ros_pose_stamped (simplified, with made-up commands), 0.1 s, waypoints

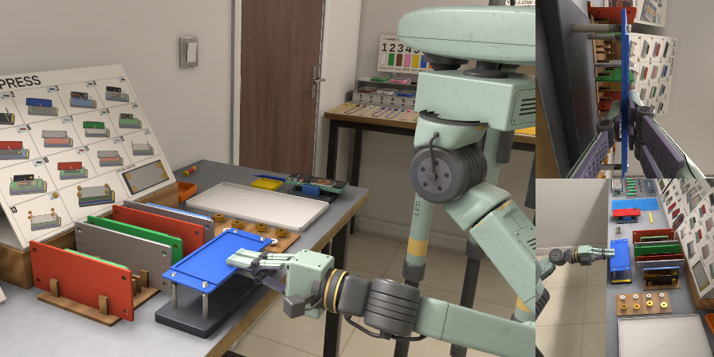R 644 -62 920, 48 -87 1, -1 1 100, 6. Base. Camera 1034 572 1306, -54 -78 -31, -83 56 3
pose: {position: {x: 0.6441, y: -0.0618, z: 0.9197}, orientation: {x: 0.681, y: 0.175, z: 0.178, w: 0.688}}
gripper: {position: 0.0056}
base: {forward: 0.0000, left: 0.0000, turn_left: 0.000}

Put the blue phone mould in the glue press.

pose: {position: {x: 0.6440, y: -0.0617, z: 0.9190}, orientation: {x: 0.680, y: 0.177, z: 0.180, w: 0.688}}
gripper: {position: 0.0000}
base: {forward: -0.0001, left: -0.0003, turn_left: 0.000}
